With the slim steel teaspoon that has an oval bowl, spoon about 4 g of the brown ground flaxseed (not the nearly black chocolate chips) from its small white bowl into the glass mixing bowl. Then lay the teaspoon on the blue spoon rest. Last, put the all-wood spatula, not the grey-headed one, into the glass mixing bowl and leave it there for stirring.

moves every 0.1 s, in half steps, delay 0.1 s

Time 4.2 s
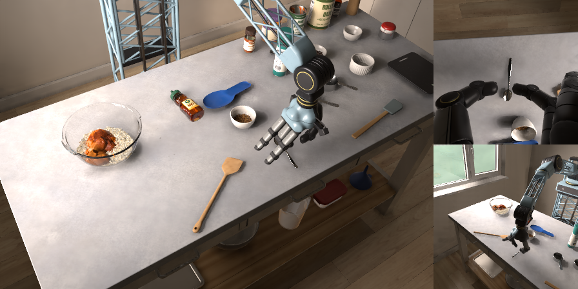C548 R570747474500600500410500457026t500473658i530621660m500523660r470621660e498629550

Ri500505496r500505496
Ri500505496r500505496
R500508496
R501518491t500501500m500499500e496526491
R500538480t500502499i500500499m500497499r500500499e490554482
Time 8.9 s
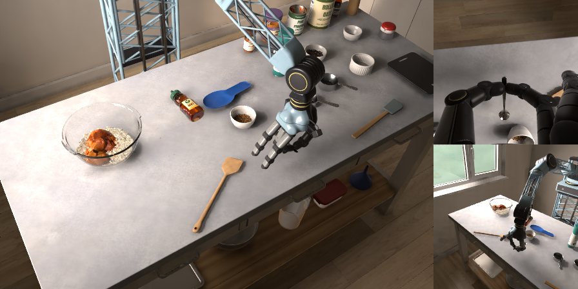C548 R565747469504599490408500460000t500486658i530615665m500508660r470615665e485627545

R454456530475508487500e442390527
R450456532472508486500e442398531
R450456532472508486500e456402540
R454460535473508488500e482406551
R461466532478508490500
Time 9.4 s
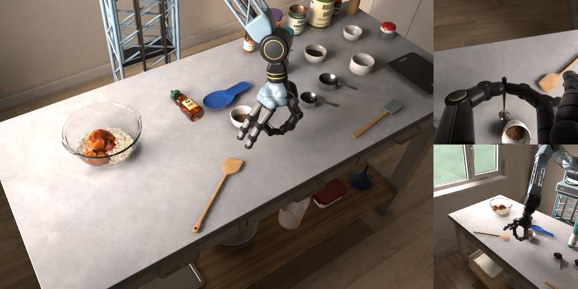C548 R554736476514593466406502466000t500486658i530616664m500508660r470616664e472599554

R471476525484506494500
R478484516490504496500
R482488514490504496500
R479486513490504496500
R483486516490502496500
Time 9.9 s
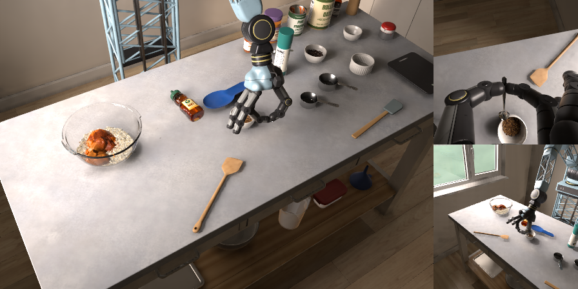C548 R546730482519586452405504470000t500486658i530616664m500508660r470616664e478583567

R480486515490504496500
R477488518490504496500
R475484519487504495500
R474482522486504493500
R474482522485504491500
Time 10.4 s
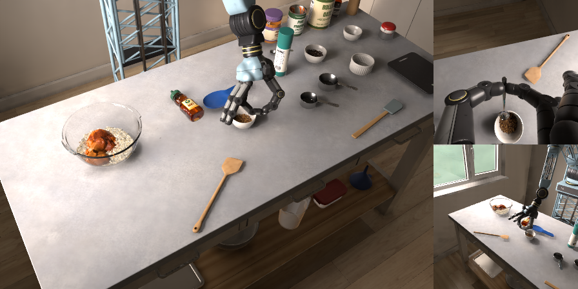C548 R541726486520580443404505472000t500486658i530616664m500508660r470616664e475578570

R470484526481506491500
R465488534476506489500
R474502531476504490500
R486516519482502493500
R499518507490500496500
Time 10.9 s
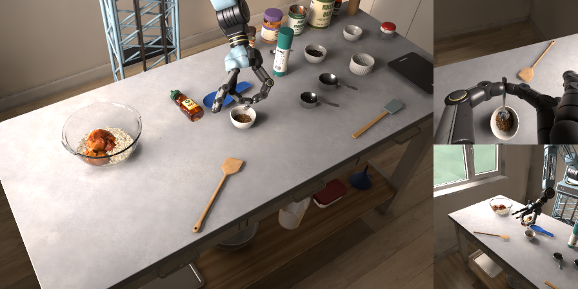C548 R533723493523567430403508475000t500486658i530616664m500508660r470616664e460578566

R502510504
hold
R498500501
hold
R500506500499502503500
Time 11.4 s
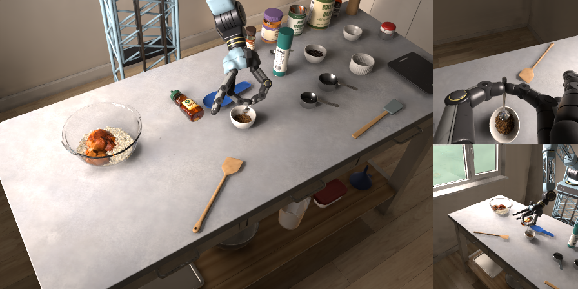C548 R533725494525563427404508475000t500486658i530616664m500508660r470616664e460582563

R502512499499504503500
R505526496499510507500
R506540493496516510500
R507546495498514510500
R505542496501510508500
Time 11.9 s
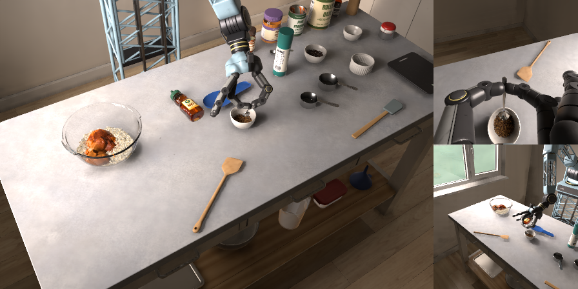C548 R534730494517563424402504481000t500486658i530616664m500508660r470616664e466586561

R499534498505506507500
R499528498509502505500
R501526497517500504500
R500522494524500505500
R500520496529500507500e503490507
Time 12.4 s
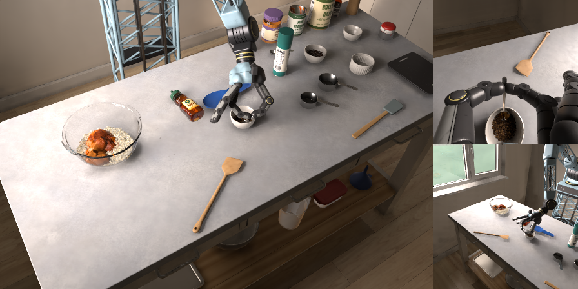C548 R534739493510568428401500485000t500486658i530616664m500508660r470616664e472591558

R501522497531500506500e508490510
R500522500531500506500e517492510
R499522503531500506500e510500502
R500520504531500506500e488512488
R499520503531500506500e462528471
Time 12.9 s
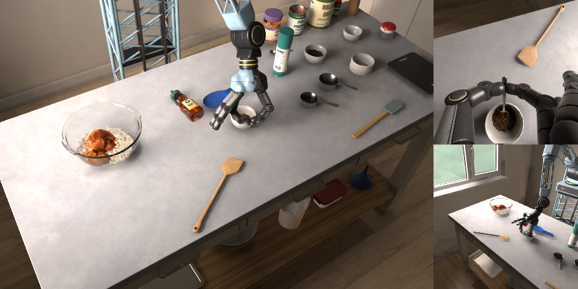C548 R534745493506585448401498485000t500486658i530616664m500507660r470616664e474590560

R498516501529500507500e441544458
R499514498531500506500e437552453
R499512498531500506500e445556456
R500510496531498506500e455558460
R500512496531498506500
